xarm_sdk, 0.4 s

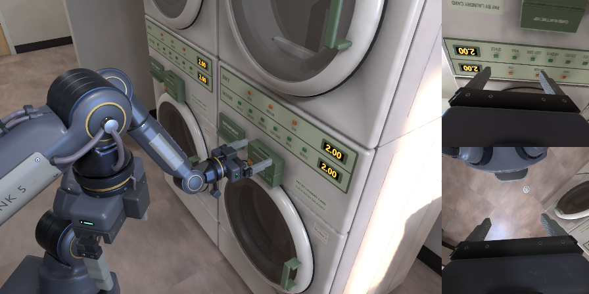R 306 43 1271, 0 0 -100, 0 100 0, 110. L 433 591 1050, 71 71 0, -71 71 0, 106. Camera 509 -245 1682, -17 79 -59, 98 21 0
right.set_servo_cartesian([305.8, 42.8, 1271.2, -179.9, -0.1, -179.9])
right.set_gripper_position(850)
left.set_servo_cartesian([433.3, 591.2, 1050.4, 119.0, 89.7, 164.1])
left.set_gripper_position(816)

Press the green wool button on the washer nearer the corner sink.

right.set_servo_cartesian([305.9, 42.9, 1271.2, -180.0, 0.0, -179.9])
left.set_servo_cartesian([432.7, 590.4, 1051.6, 101.5, 89.7, 146.5])
left.set_gripper_position(847)
